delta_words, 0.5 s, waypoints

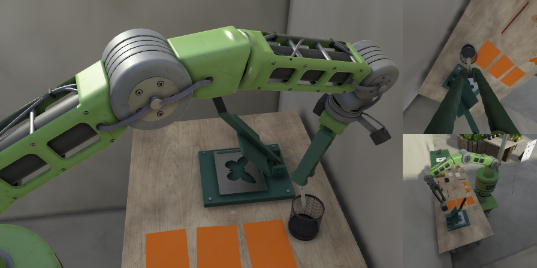R 210 661 584, -18 97 15, -65 0 -76, 15. Camera 1751, -4 67 74, 100 6 0

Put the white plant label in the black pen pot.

R right 16 down 71 near 14 tipaway 0 close 3
